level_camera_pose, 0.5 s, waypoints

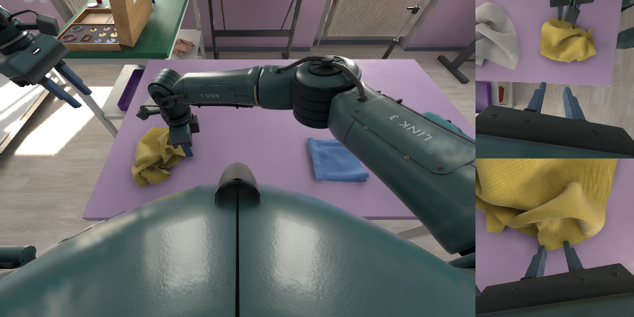R -146 472 343, 0 100 0, -16 0 99, 34. L -375 309 374, 26 97 0, -17 5 -98, 34. Base. Head 0 57. Camera 1309, 0 84 54, 100 0 0
R463618336500600500484500599034 L406577343526597500483505402034 B500500500 E500500

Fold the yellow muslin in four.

R463620336
